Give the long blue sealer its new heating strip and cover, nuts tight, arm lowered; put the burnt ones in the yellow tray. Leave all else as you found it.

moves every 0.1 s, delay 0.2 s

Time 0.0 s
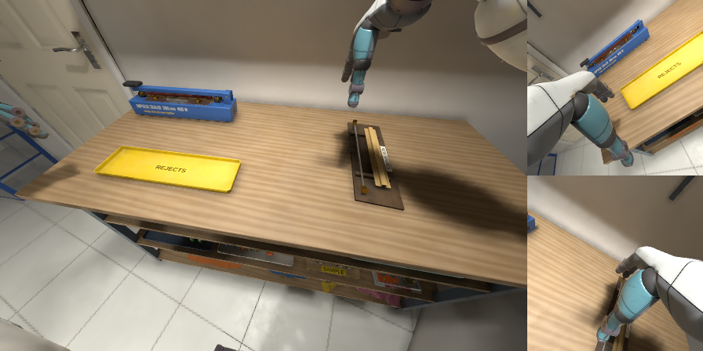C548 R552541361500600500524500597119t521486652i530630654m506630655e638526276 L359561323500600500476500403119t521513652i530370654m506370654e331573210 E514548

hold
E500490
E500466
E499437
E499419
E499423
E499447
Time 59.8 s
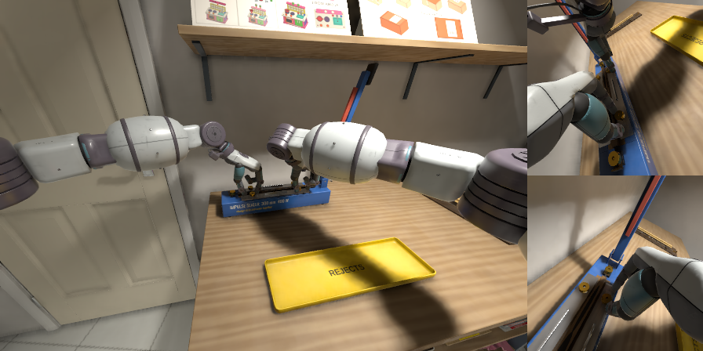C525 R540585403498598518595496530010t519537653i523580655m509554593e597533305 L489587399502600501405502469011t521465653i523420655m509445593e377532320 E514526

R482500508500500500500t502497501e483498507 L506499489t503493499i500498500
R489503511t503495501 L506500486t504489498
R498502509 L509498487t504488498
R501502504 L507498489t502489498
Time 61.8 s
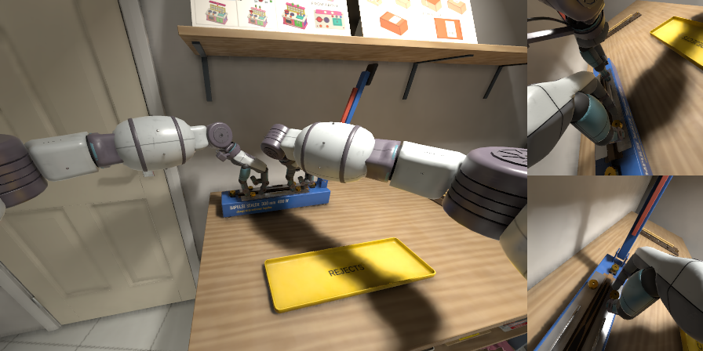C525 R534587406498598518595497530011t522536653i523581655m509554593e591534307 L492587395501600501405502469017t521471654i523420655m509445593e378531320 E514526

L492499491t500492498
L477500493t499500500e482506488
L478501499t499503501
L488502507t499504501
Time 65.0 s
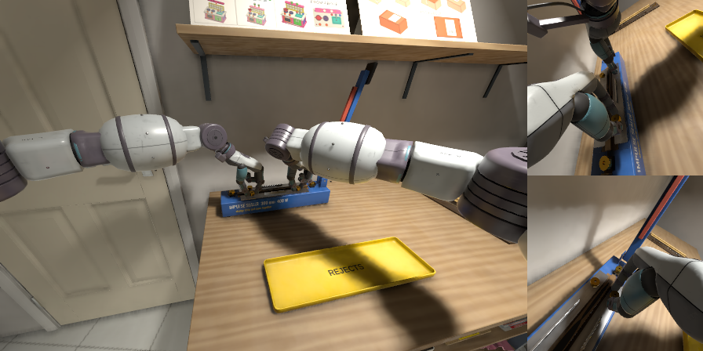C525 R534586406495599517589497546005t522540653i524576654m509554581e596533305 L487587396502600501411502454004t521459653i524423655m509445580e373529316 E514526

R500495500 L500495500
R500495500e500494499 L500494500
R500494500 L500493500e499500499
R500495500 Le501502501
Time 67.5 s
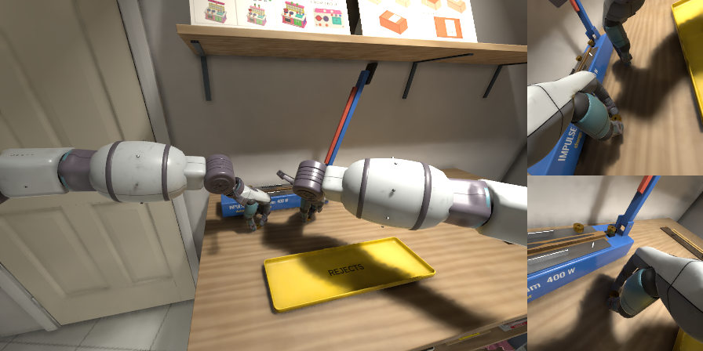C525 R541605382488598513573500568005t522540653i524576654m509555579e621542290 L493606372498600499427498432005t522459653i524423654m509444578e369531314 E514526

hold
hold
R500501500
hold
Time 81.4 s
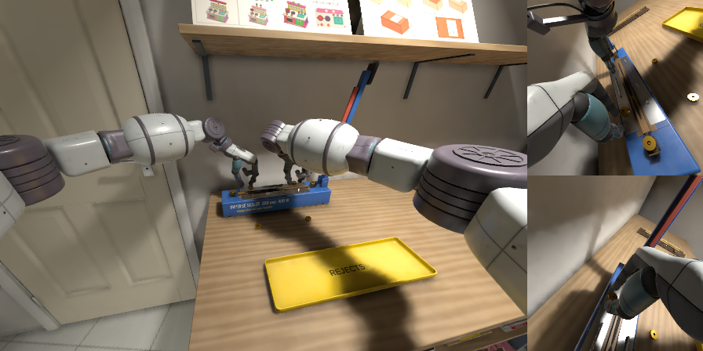C525 R533586418498598518595497530014t522533654i523580655m509554593e581533310 L484587414502600500405502470008t522464653i524426653m509445593e385532325 E514526

R487499506t501501500 L504501488
R492500511t502500500i501492499 L507502488t504498500
R492499512i502488498 L506501489t506496500
R491499512i502486498 L492501489t507493499
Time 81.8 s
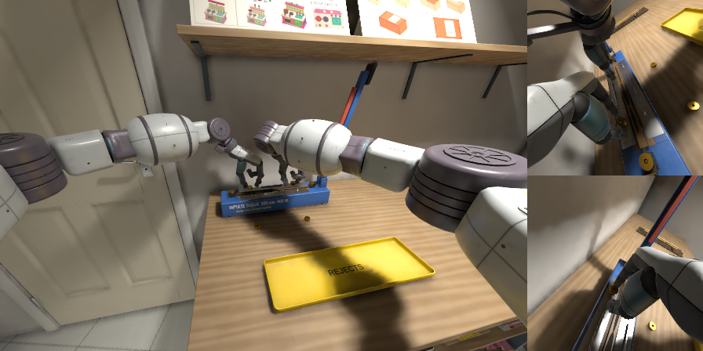C525 R528586418498598517595497530016t520536653i522590656m509554593e575534312 L487587410501600501405501470015t517469654i523420655m509445593e383532324 E514526

R493498511i502487497 L478500490t506490499
R508498509 L479499498t502494499
R522499507i499502500 L489499507t499500500
R523502501i499505501 L494500513t498502500i500509498e503504502
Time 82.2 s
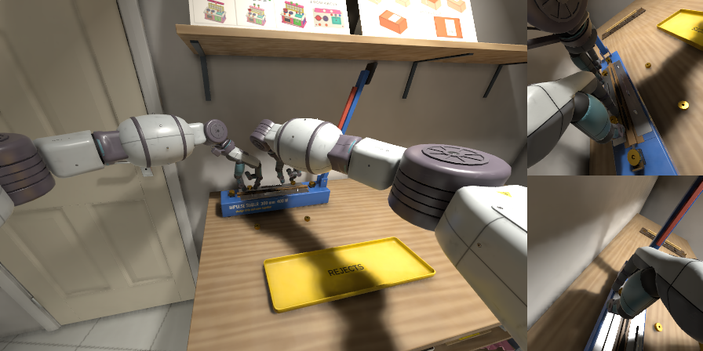C525 R525586423498599517595497530009t521536653i524576654m509554593e570534313 L482587406502600501405502470013t524463653i523414656m509445593e378532321 E514526

R512503494e516497496 L493499515i500511498e503505503
R504502489i500502501 L490499513i501512497
R504501488i500501501 L491498511i501512498
R507500488t497501500 L507498509i501511498
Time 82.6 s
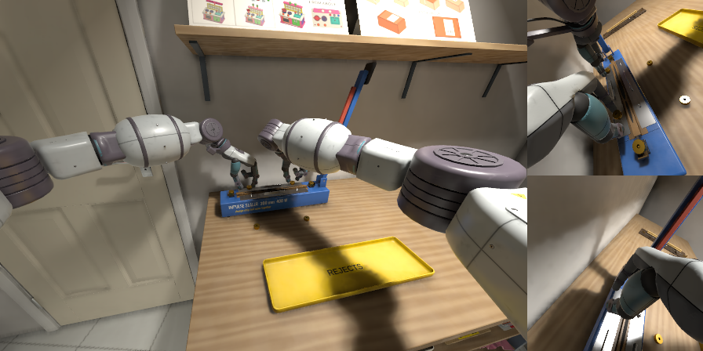C526 R532586422497598517595497530012t523535653i523580654m509554593e576534311 L480587411502600500405502470013t522464653i522414656m509445593e379533322 E514526

R506500489t496502500 L523499507i500505499
R493500490 L523501501i499497501
R479501492t496505499 L513502494i499495501
R478500499 L505502489
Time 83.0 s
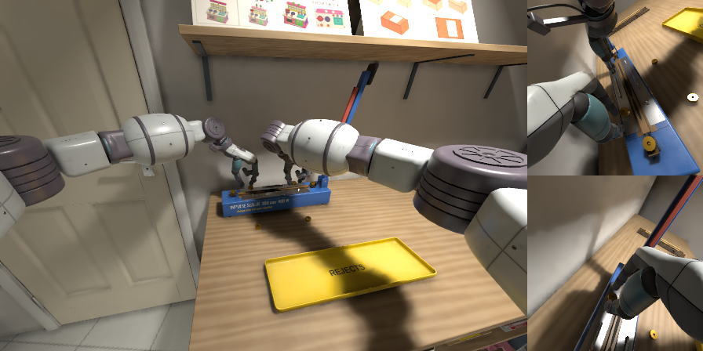C525 R533586418498598518595497530015t522532654i523580655m509554593e581534311 L484587414502600500405502470008t522464653i524425654m509445593e385533325 E514526

R487499506t501501500 L504501488
R493499510t502500500i501492498 L507501488i500499500
R492499512t502499500i502488498 L506501488t505496500
R491499512i502486498e482497504 L492501488t506492499
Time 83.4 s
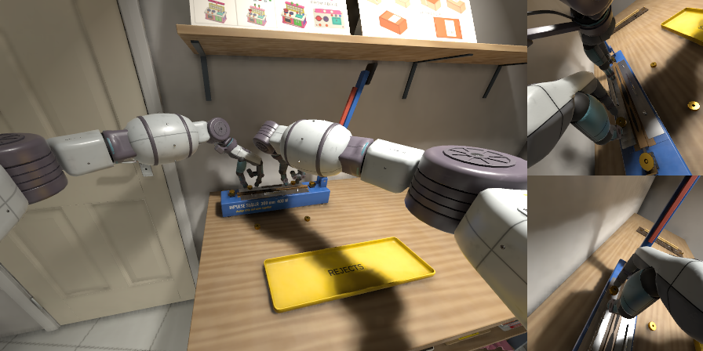C525 R528586418498598517595497530015t520536653i522590656m509554593e575535312 L487587411501600501405501470015t517469653i523420655m509445593e384532324 E514526

R493498510i501488498 L478500490t506490499
R508498509 L479500498
R522499507i500502500 L489500507t499500500i500501500
R523502501i499504501 L494501513i500508499
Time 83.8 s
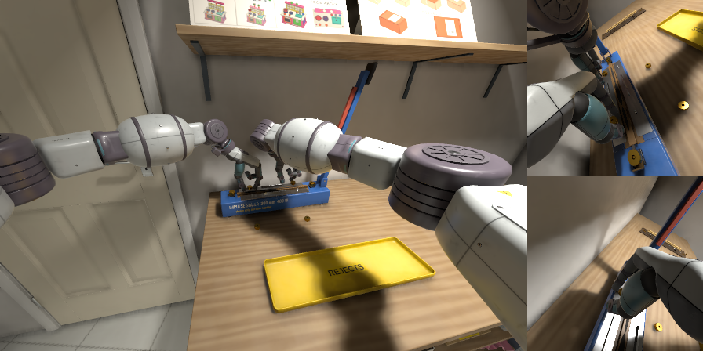C525 R525586423498599517595497530009t521536653i524576654m509554593e570534313 L482587406502600501405502470012t523463653i523414656m509445593e378532321 E514526

R512503494i499504501 L493500515t498502500i500511498
R504502490 L490499513i500512498
R504501488i500501500 L491498512i501512498
R507501488t497502500i500501500 L506499509i501511498
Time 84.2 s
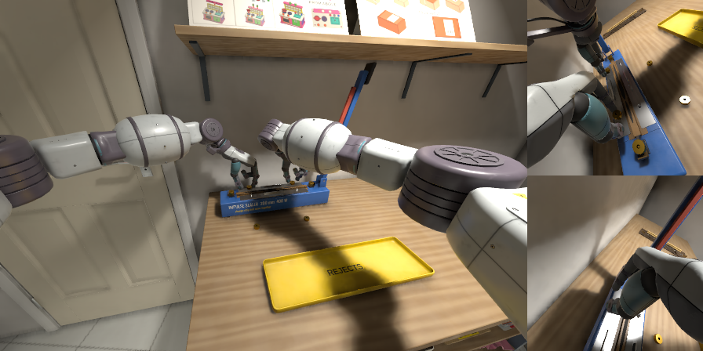C526 R532586422497598517595497530012t523535654i523579655m509554593e576534312 L480587411502600500405502470013t522464653i522414656m509445593e379532322 E514526

R505501489t496503499e511496497 L523500506i500503499e517501509
R493500490t496504499 L523502500i500496500e512501507
R480500492t496505499 L512502494i499495501e501500500
R479500499 L505501490e495501497
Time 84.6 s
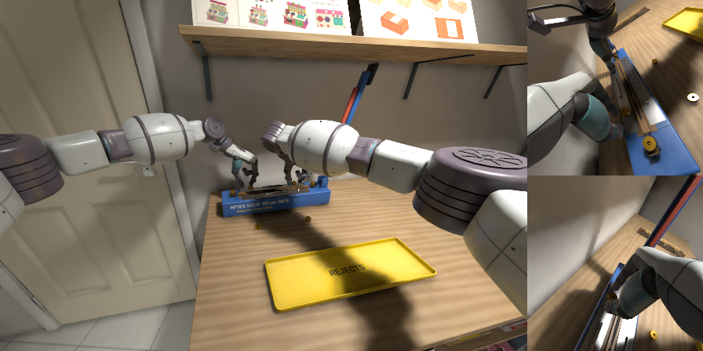C525 R533586418497598518595497530014t522533654i523580655m509554593e581534311 L484587414502600500405502470009t522464653i524425654m509445593e385533325 E514526

R487499506t501500500 L505501488e495501497
R492500510i501492499 L507502488i500499500e496498497
R492498512i502489498 L506499489t505496500e496496497
R491499512i502486498 L492501488t507492499e487500492
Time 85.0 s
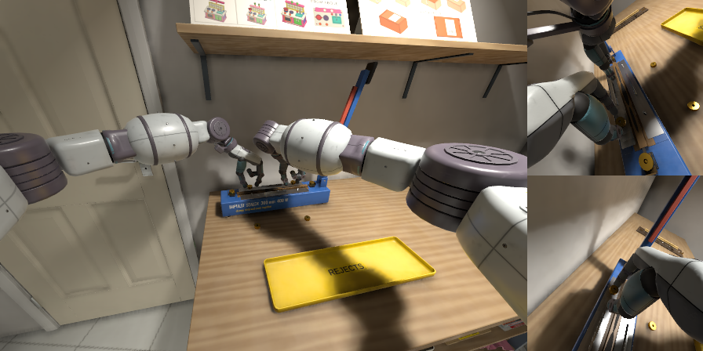C525 R528586418498598517595497530015t520537653i522590656m509554593e575533312 L487587410501600501405501470016t517469653i523420655m509445593e383532324 E514526

R493499511i502487497 L478501490t507490499e480504488
R508499510i501491498 L479500498t503494499
R522498508i499502500 L489498507t499500500
R523501500i499505501 L494499513t498502500i500508499
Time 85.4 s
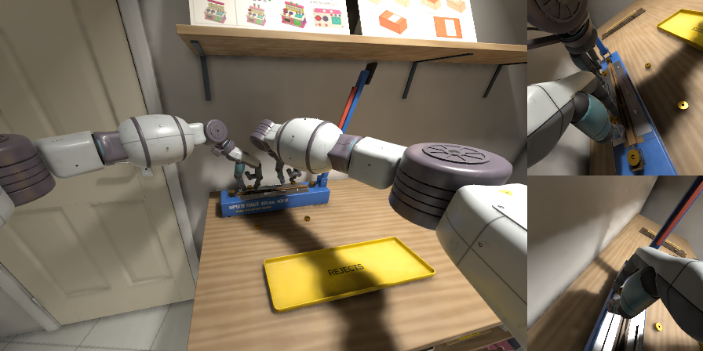C525 R525585423498599517595497530008t521536653i524576654m509554593e570534313 L482587406502600501405502470013t524463653i523414656m509445593e378532321 E514526

R512503493 L493499515i500511498
R504502490 L490500513i501512498
R505501488i500501501 L492499511i501512498
R507500488 L508499509t499500500
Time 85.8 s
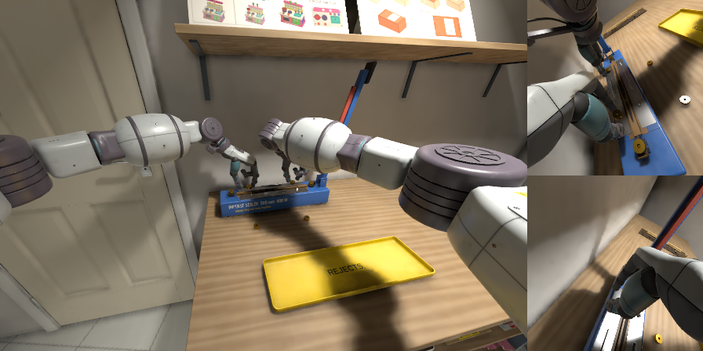C526 R532586422497598517595497530012t523535653i523579654m509554593e576534311 L480586411502600500405502470014t522464653i522414655m509446593e379532321 E514526

R506500489t496502499e511495496 L524499507i500502500
R493501490t496504499 L523501500i499496501
R479501491t496506499 L512502493i499495501
R478501498 L504503489
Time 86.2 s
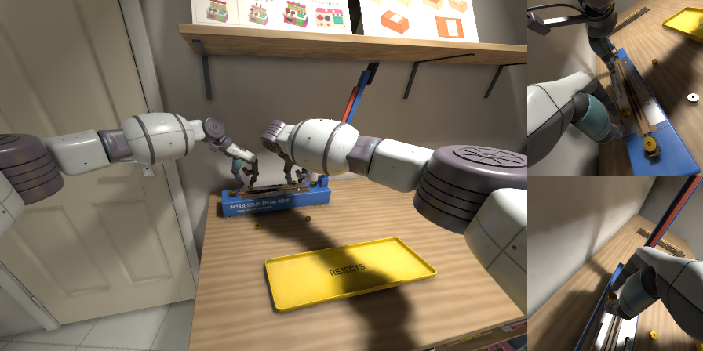C525 R533586418498598518595497530015t522532654i523580655m509554593e581533311 L484587415502600500405502470009t521464653i524424654m509445593e385532325 E514526

R487499506t501500500 L504501489
R493499511i501492498 L508501489t503498500
R492499513i502488497 L507501491t504496500
R491499512i502487497 L497501496t504492500
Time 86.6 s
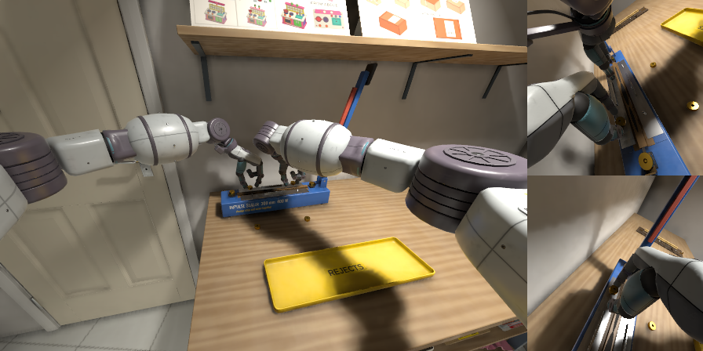C525 R528586418498598517595497530015t520537653i522590656m509554593e576534312 L487587411501600501405501470016t518469653i523420655m509445593e384531324 E514526

R492499510i502488497 L487501501t503490499
R504499505i501491498 L489500503t501491499e494507497
R516501499i499500501 Lt500497499e498504499
R518502492i499504502 L501500500t499501500
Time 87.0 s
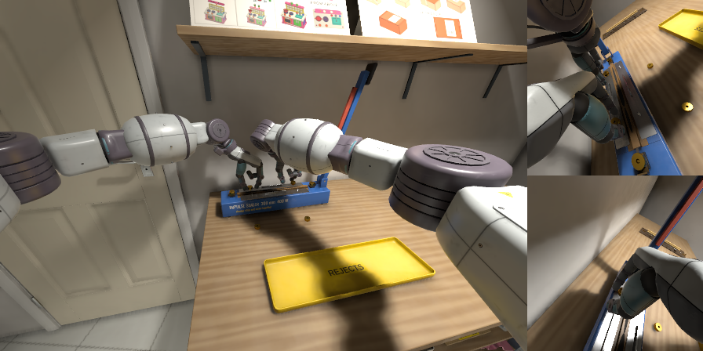C525 R525586423498599517595497530009t521536653i524576653m509554593e571534313 L484588409501600500405501470010t523463653i523420655m509445593e381532323 E514526

R511501488i499505501 L501499500t498503500
R503501491
hold
R499501500
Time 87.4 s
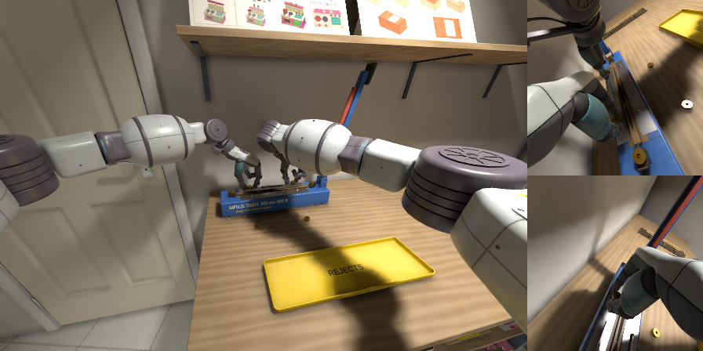C525 R531587419498598518595497530011t521536653i523580655m509554593e578535312 L484587409501600500405501470010t522463653i523420655m509445593e381532323 E514526

hold
hold
R498499506 L495500494
R496498513 L490500489
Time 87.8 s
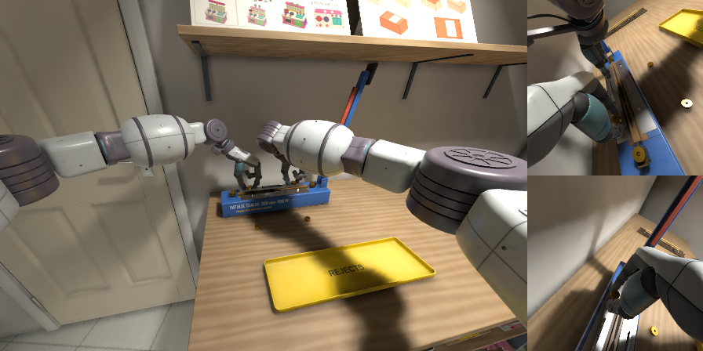C525 R531587419498598517595497530011t521536653i523581654m509554593e578535311 L484588409502600500405502470011t521464653i523420655m509445593e381532323 E514526

R499498514e487497503 L489500496
R505498510e494496502 L492500506
R507500502 L494500512i501508498
R506501495 L492500515501499500500i500510498
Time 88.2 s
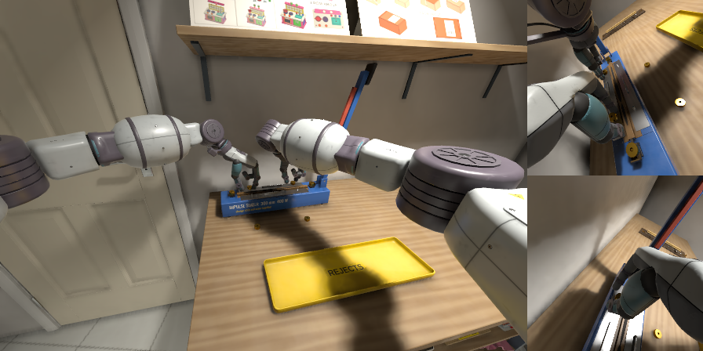C525 R531586424498599517595497530011t521536653i523581654m509554593e573534313 L482587407502600500405502470015t521464653i523412656m509445593e379532321 E514526

R505502490 L490499514i501512498
R506501488 L491498512i501512498
R507500488 L507498509i501510498
R505500489t496503499 L523500506i500502499
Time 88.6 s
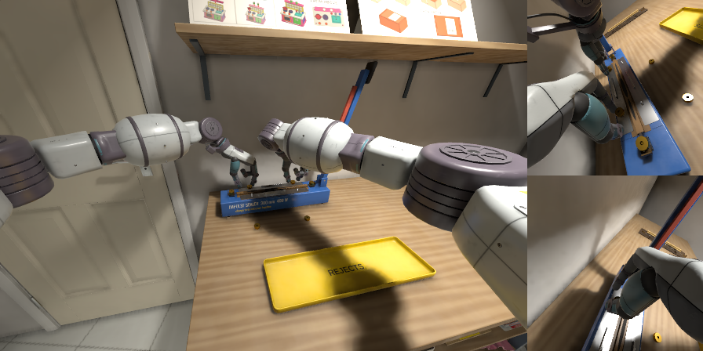C526 R533586421498598517595497530013t524534654i523581654m509554593e579533311 L479586412502600501405502470012t521464653i523419655m509445593e380532321 E514526

R493501490t496504499 L523501500i499496501
R480501491t496505499 L512502493i499495501
R479500498 L505501489
R487498506t501500500e486497503 L505501488
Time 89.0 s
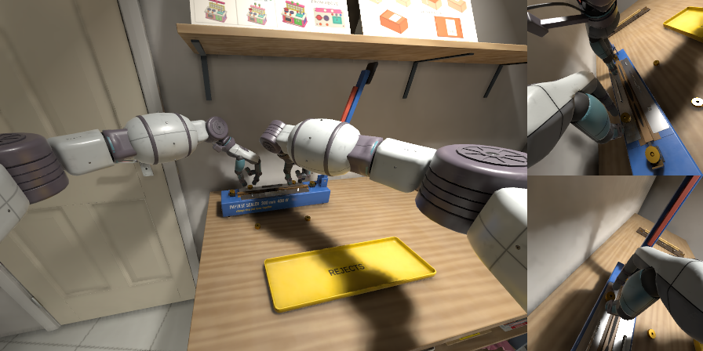C525 R531586417497598518595497530012t521535653i523581654m509554593e579534311 L485586414501600501405502470010t521464653i523422654m509445593e384532324 E514526

R492499511i501493499 L507501488t505498500i500499500
R492499512i502489499 L506500489
R491499512i502487498 L492500488t509493499
R493498511i501487498 L479499489t509490499
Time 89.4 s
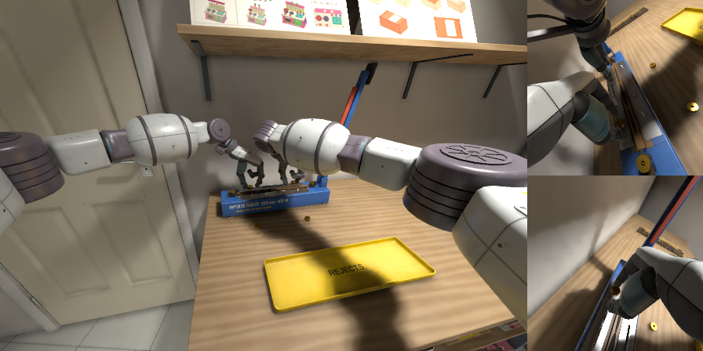C525 R527586419498599517595497530015t521536653i522589656m509554593e574534312 L487587410501600501405502470017t515471654i523420655m509445593e382531323 E514526

R508498509i500492499 L480499498t504494499
R522499507i500501500 L489500507t499500500
R523502501i499505501 L494500513t497502500i500508499
R512504494 L492499515i499510499e504503503
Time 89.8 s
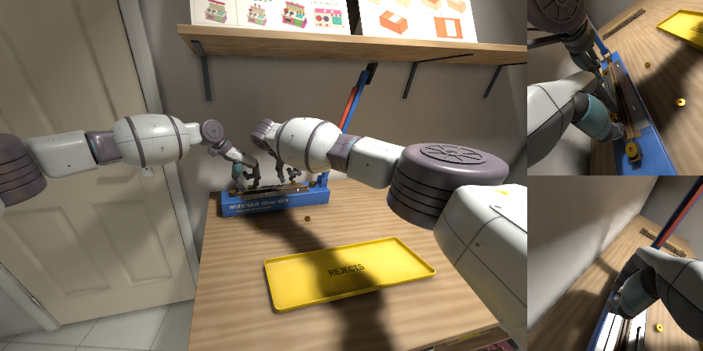C525 R528585424498599517595497530008t521536653i524575654m509554593e572534313 L482587407502600502405503470013t524462653i523412656m509445593e379532321 E514526

R504502490 L490499514i500511498e504504503
R505501488 L491499512i501512498
R507501488e514496496 L507499509i501510498
R506501489t497503500 L523499507i500503499
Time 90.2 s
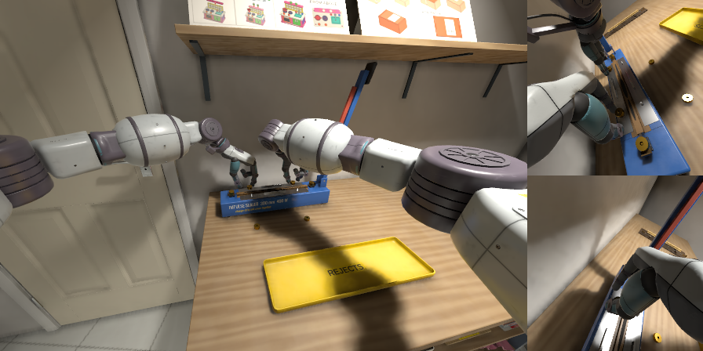C526 R533586421498598518595497530013t523534653i523580655m509554593e579534311 L479587412502600501405502470012t522464653i523418655m509445593e380533322 E514526

R493501490 L523501500i500497500
R479502492t499505499 L512503494i499495501
R478500499 L505502490
R487499506t501500500 L505501488
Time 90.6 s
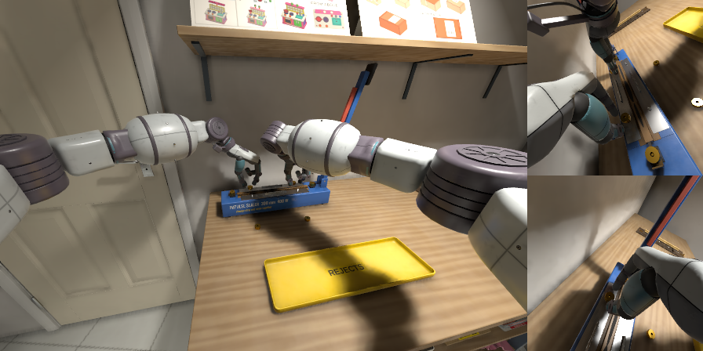C525 R531587417497598518595497530011t520535654i523580655m509554593e579534311 L485587414501600501405502470010t521465653i524423654m509445593e383532324 E514526

R493499511 L508501488i500499500
R493500512i502489498 L507500490t505496500
R491499511i502487498 L497500494t509493500
R493498509i501489498 L489499499t510489500
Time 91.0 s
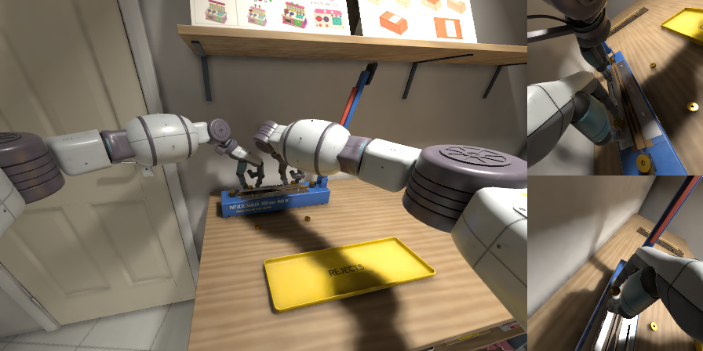C525 R527586420498598517595497530014t521536653i522588656m509554593e574534312 L487587410501600502405502470018t514471653i523420655m509445593e383531323 E514526

R505499505 L490499501t507490499
R517501499i499502500e514498497 L496500501t502496499
R518503492i499504501e520497496 Lt498501500
R511502488i499504501 Lt497503500
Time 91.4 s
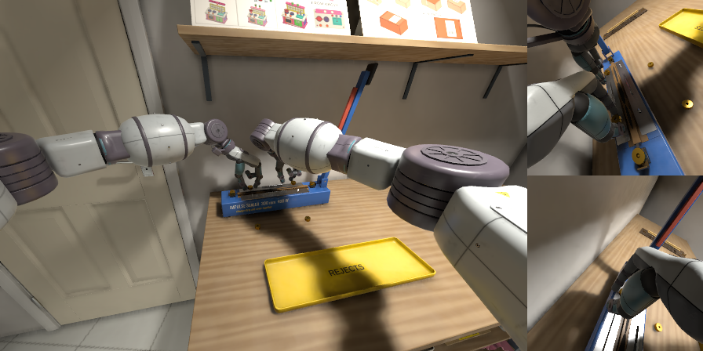C525 R527586423498599517595497530009t521536653i524576654m509554593e573534313 L484587409502600501405502470008t525461653i523420655m509445593e381532322 E514526

R503501491 Lt496503500
Ri500501500 Lt497502500
Lt499501500
hold
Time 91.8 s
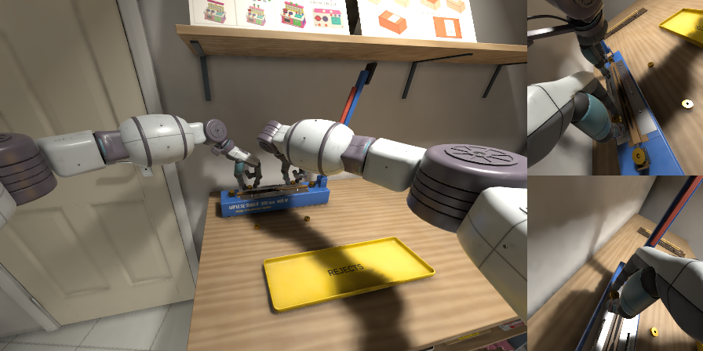C525 R531586419498598518595497530011t521536653i523580655m509554593e578534311 L484587409502600501405502470011t522464653i523420655m509445593e380532322 E514526

hold
L501500500499500500500
hold
hold
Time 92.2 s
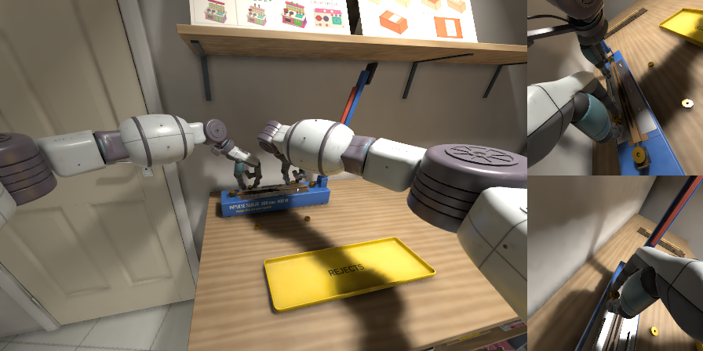C525 R531586419498598517595497530011t521536653i523580655m509554593e578534311 L484587409502600501405502469011t521464653i523420655m509445593e381532322 E514526

hold
Rt500504500i500497500 Lt500497500i500503500
Rt500505500i500495500 Lt500495500i500504500
Rt500505500 Li500504500
Rt500501500i500498500 Lt500496500i500500501
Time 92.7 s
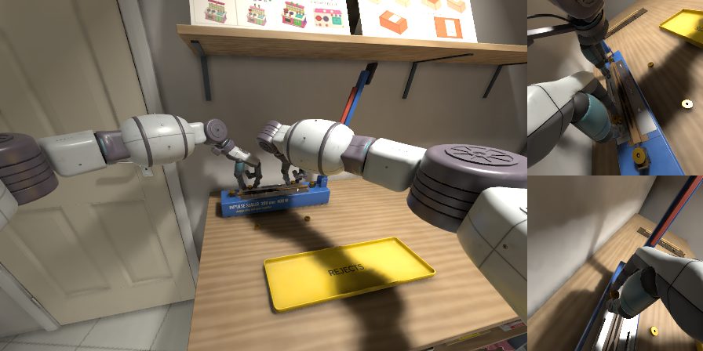C525 R531586419498598517595497530008t521538653i523579655m509554593e578534311 L484587409502600500405502469009t521463653i523421655m509445593e381532323 E514526

Rt501507498i501493498m500500498 Lt501495498i501506498m500500499
Rt501513496i502486496m500499496 Lt501489497i502512496m500501496
Rt502517494i503482494 Lt502484495i503518494
Rm500500496 Li503516495m500500496
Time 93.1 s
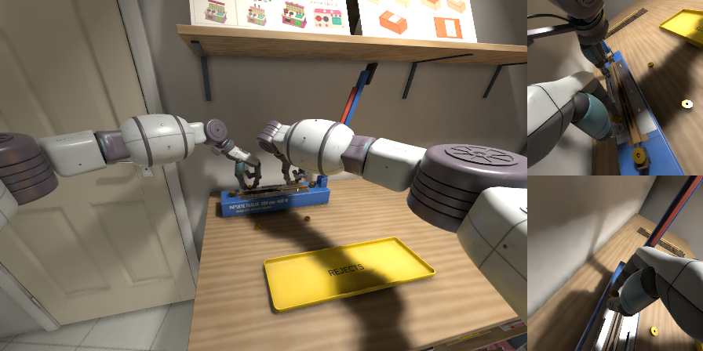C525 R531586419498598517595497530005t521540653i523577655m509554591e578534311 L484588409502600500405502469005t521460653i524423655m509446592e381532323 E514526

R500500500500499500500t502517495i503482494m500500496 L500499500500498501500t502483495i503516495m500500496
R499499500500496500500m500500496 L499499500500495501500m500500496
R500499500500493500500m500500496 L499499499500493500500m500500496
R500499500500491500500 L499499499500492500500
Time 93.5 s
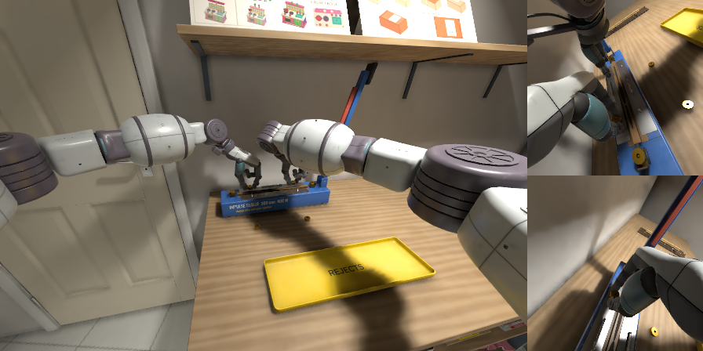C525 R531586419497598517594497533004t521541653i524577655m509554586e579534311 L484587409501600500406501466004t521460653i525424655m509446586e381531322 E514526

R500499500500491500500m500500496 L499498500500491500500t502484495m500500496e496497497
R500498500500492500500 L499497500500492500500
R500497500500494500500m500500497 L499497500500494500500t504484495m500500496
R500498499m500501498 L499496500
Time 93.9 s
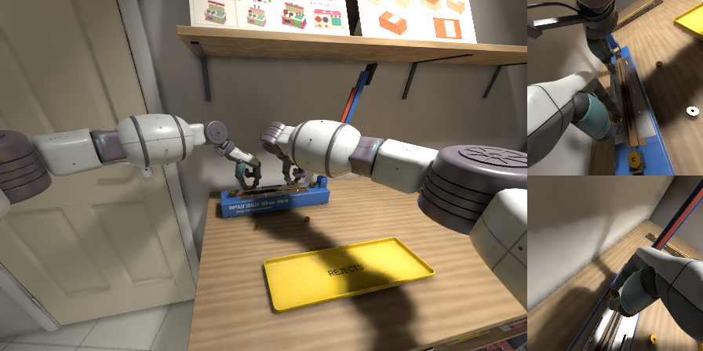C525 R531587420496599517590496544004t521541653i524576655m509554581e583534310 L484588409501600500411501455004t520459653i525424655m509446582e379530321 E514526

R500496500 L499494500m500499498
R500495500m500502498 L499495500
R500494500 L500495500
R500493500 L500493500
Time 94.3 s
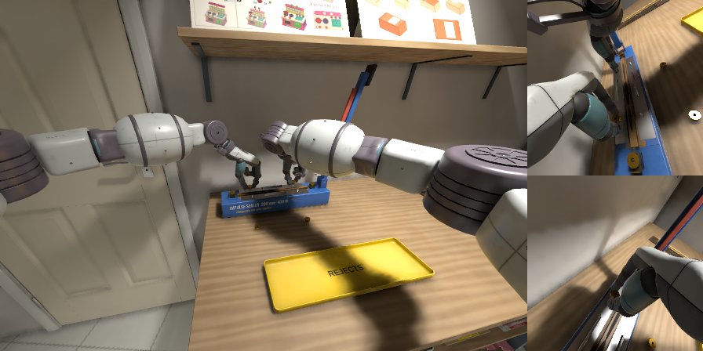C525 R531586420495599516589497546005t521541653i524576655m509555579e584533310 L484587410501600500412501453004t521459653i525423655m509445579e379529321 E514526

R499494500 L500493499
hold
hold
hold
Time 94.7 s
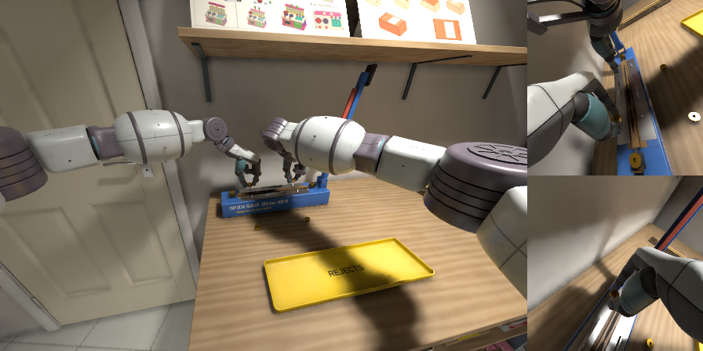C525 R531583420495599516589497546005t521541653i524576655m509556578e584533310 L484584409501600500412501453004t522459653i525424655m509445579e379528321 E514526

hold
R502496495 L501496496
R503492489500499501500 L502493490500499500500
R506493480500497501500 L505493479500497500500
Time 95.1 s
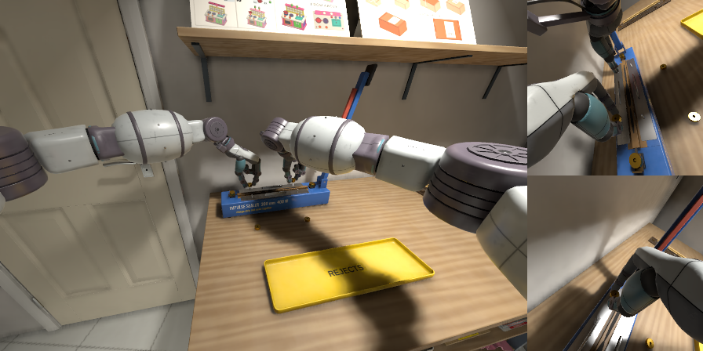C526 R531583419495599516589497546005t521541653i524576655m509556578e585532309 L484584409501600500412501453004t522459653i525424655m509445579e379528320 E514526

R508498471500496501500t504518495 L508497470500496501500
R511501462500495501500e538499484 L510500462500496501500
R512501457499494501500e540497481 L511501456499495500500
R513500452499494501500e543498477 L511500451499494500500e486493488
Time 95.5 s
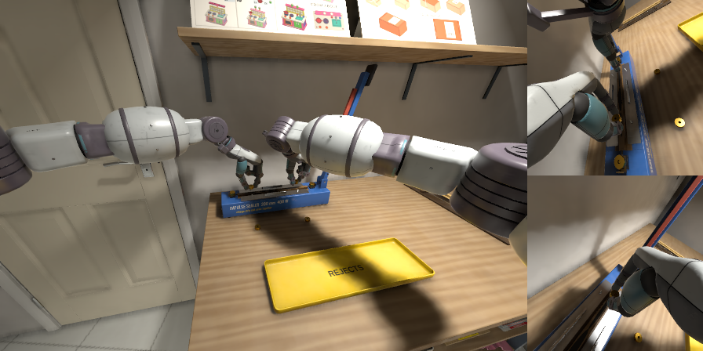C525 R534582408493598517586497551005t522541653i524576655m509556578e597532304 L487583397500600501414500448004t522459653i525424655m509445579e374524317 E514526

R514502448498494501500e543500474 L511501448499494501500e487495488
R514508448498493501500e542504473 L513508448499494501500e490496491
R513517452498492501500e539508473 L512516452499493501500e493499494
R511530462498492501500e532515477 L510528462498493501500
